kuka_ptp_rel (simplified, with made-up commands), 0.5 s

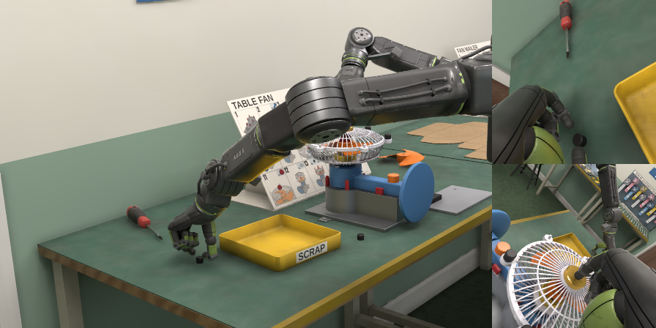R joints 72 16 -45 59 99 -98 -68, 531 -48 216, -5 17 -98, -33 93 18, 55, tips 15 -1 125, 15 94 126, 6 43 74, -10 40 66, -22 39 59. L joints 88 60 -122 74 81 -21 27, 568 446 8, 1 0 -100, -100 -1 -1, 14, tips 18 -26 107, 17 -65 108, 6 -44 64, -10 -42 57, -22 -41 51. Torso joints 416. Base. Camera -455 1348 557, 67 -70 -25, -73 -68 -5

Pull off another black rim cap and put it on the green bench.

R: PTP_REL {A1 0.21, A2 0.04, A3 -0.20, A4 -0.13, A5 0.24, A6 0.03, A7 -0.02}
R: GRIP(39.6)
L: PTP_REL {A1 8.33, A2 -2.34, A3 0.40, A4 11.95, A5 -9.22, A6 -9.71, A7 11.68}
L: GRIP(22.7)
L: SET_thumb({thumb_x 0.0, thumb_y -0.8, thumb_z 0.9})
L: SET_index({index_x 0.0, index_y 0.4, index_z 0.1})
L: SET_middle({middle_x 0.0, middle_y 0.1, middle_z 6.5})
L: SET_ring({ring_x 0.1, ring_y 0.4, ring_z 4.9})
L: SET_little({little_x -0.1, little_y 0.5, little_z 3.6})
SET_torso({t1 -1.1})
